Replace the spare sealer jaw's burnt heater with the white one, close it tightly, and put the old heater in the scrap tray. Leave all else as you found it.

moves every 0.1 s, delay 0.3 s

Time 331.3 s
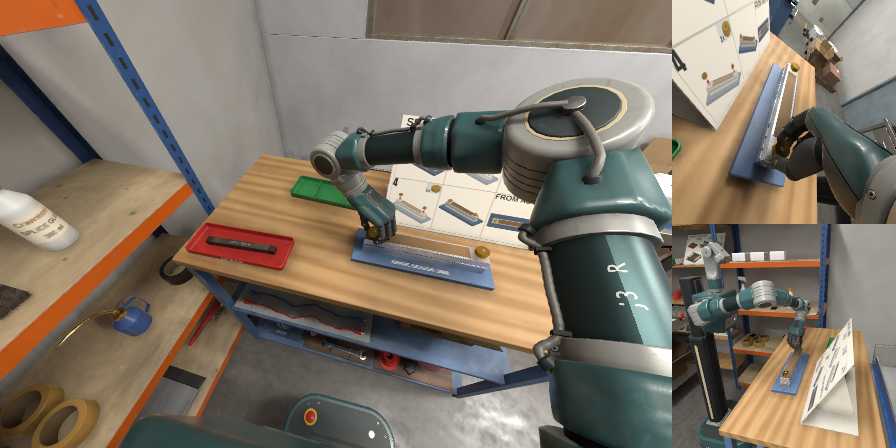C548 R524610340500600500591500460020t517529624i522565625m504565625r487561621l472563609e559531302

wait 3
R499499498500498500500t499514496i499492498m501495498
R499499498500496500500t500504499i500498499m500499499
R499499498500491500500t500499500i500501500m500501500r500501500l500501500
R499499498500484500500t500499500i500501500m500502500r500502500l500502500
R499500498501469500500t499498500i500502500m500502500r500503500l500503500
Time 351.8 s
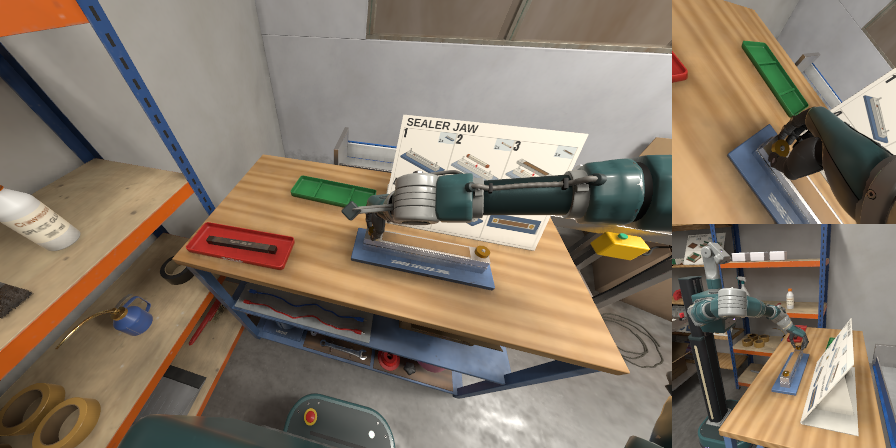C548 R524610340500600500479500598025t522530624i521570625m504570625r488566622l473567610e599530281

R499500499500494500500
R499500499t500501500
hold
hold
Rt500504500i500495500m500495500r500495500l499496500
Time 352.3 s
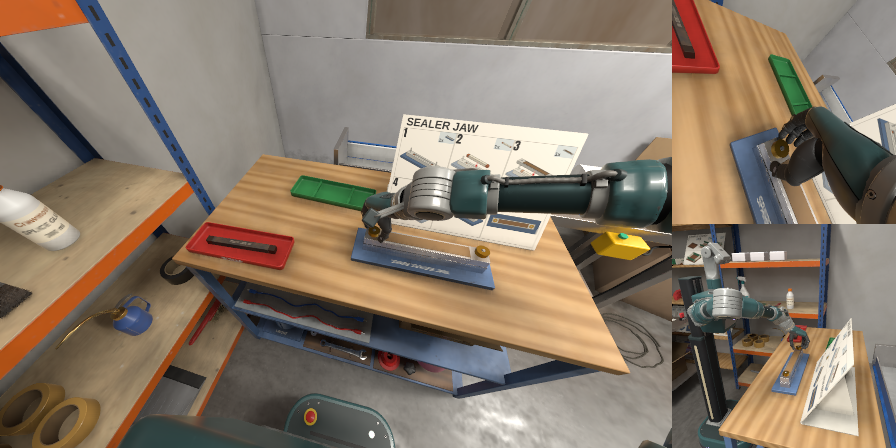C548 R524610341500600500456500590038t515520624i521573625m504572625r488573622l473575610e601529278

Rt500510500i500490500m500489500r500489500l499491500
Rt500511500i500489500m500493500l500490500
R499500499500501500500i500498500m500494500r500495500l500495500
Rt500499500i500498499m500499499r500496500l500495500
R499500499500502500500t501512496i499491497m501495498r500496500l500496500
R499500499500503500500t503525491i499483495m501492497
